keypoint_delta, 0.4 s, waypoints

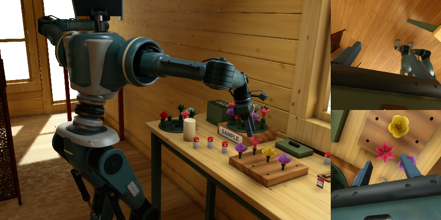R 348 462 1217, 29 95 -11, -36 0 -93, 66. L -350 299 1866, 0 100 0, 75 0 -67, 110. Base. Camera 595, 0 30 95, 100 -1 0

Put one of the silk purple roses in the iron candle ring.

R571512369504501495495501499 L500500500500500500500500500 B500500500
